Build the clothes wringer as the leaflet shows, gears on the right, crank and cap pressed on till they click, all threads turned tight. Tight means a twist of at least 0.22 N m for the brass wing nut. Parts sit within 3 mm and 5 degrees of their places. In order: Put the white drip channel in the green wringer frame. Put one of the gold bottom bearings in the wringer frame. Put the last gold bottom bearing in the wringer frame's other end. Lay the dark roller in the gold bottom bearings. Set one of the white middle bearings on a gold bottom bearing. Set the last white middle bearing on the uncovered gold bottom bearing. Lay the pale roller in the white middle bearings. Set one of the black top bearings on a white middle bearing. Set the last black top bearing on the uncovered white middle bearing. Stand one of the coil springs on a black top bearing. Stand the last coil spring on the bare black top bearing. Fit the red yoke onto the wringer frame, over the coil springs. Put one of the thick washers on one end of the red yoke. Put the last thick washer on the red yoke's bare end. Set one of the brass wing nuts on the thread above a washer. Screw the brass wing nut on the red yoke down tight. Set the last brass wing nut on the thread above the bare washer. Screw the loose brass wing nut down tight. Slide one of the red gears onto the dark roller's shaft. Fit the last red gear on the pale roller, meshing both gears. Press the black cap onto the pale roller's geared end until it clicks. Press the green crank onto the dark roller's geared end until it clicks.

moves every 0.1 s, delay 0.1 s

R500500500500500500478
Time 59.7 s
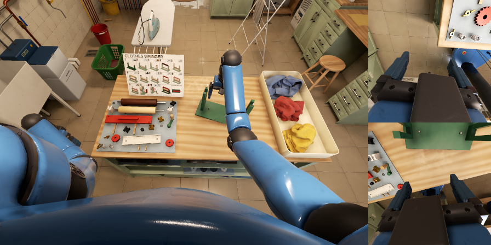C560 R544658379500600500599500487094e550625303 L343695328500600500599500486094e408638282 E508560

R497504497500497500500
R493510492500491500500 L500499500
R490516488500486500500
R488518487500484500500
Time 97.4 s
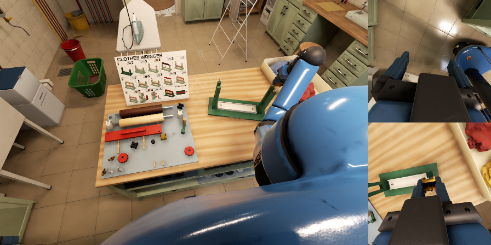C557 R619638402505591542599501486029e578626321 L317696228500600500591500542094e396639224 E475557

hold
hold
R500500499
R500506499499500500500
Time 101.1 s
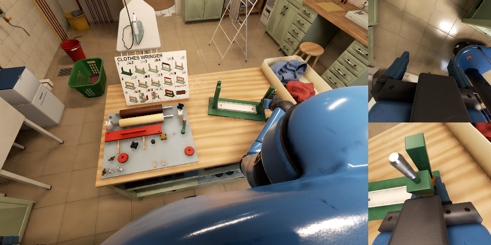C557 R619675403511565575599500486029e565645296 L317696228500600500591500542094e397639224 E475557

R500514499
R500509499
R500504500
R500503500500500500500
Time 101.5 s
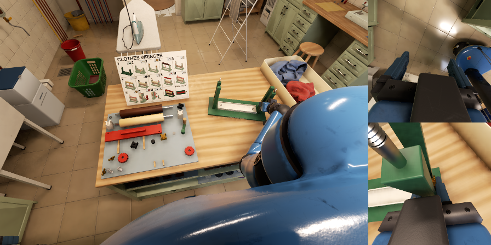C557 R619681403511565575599500486029e565645295 L317696228500600500591500542094e397639224 E475557

hold
hold
R500502500500500500510
hold
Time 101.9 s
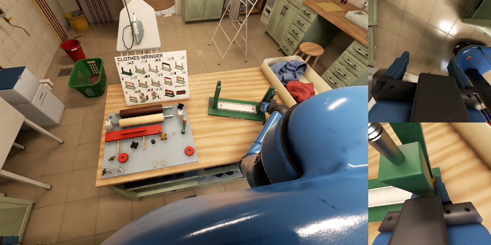C557 R619681403511564576599500486029e565645295 L317696228500600500591500542094e397639224 E475557

hold
hold
hold
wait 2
R498489488
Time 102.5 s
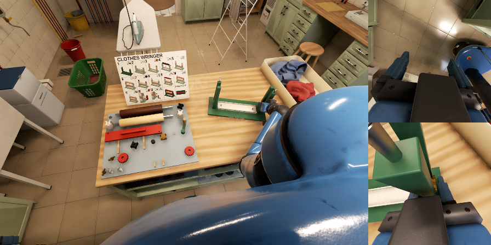C557 R619681403511564576599500486039e564645295 L317696228500600500591500542094e397639224 E475557

R496479475
R495476470
R493476470500499500500
R482481474499495500500
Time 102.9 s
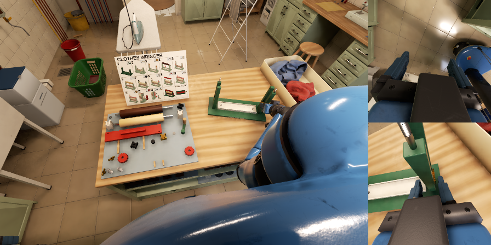C557 R618674394511564576599500486039e561648289 L317696228500600500591500542094e397639224 E475557

R469488480499489499500
R459496485499485499500
R453502489498482499500
R450503491498481498500
